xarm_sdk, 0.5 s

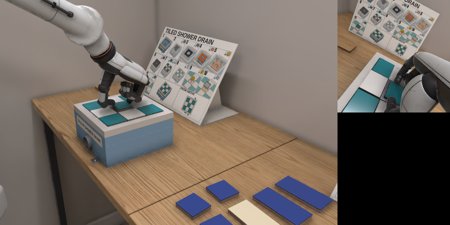R 418 -374 116, 13 16 -98, 56 -83 -6, 23, tips 24 36 154, 24 97 156, 9 64 90, -14 60 80, -31 59 73. Base. Camera -471 -483 492, 91 -4 -41, -3 -100 1
arm.set_servo_cartesian([418.0, -373.7, 116.2, -176.4, -11.5, 33.1])
arm.set_gripper_position(142)
arm.move_thumb(23.6, 36.4, 154.4)
arm.move_index(24.0, 97.0, 156.0)
arm.move_middle(9.1, 63.9, 90.1)
arm.move_ring(-14.2, 60.0, 80.4)
arm.move_little(-30.8, 58.8, 73.1)
base.move(0.0, 0.0, 0.0)

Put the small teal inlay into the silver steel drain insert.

arm.set_servo_cartesian([418.3, -373.5, 112.0, -180.4, -7.9, 33.7])
arm.set_gripper_position(46)
arm.move_thumb(24.3, 39.8, 153.3)
arm.move_index(24.5, 93.4, 154.9)
arm.move_middle(9.1, 63.9, 90.0)
arm.move_ring(-14.3, 60.3, 80.0)
arm.move_little(-30.2, 58.6, 73.6)
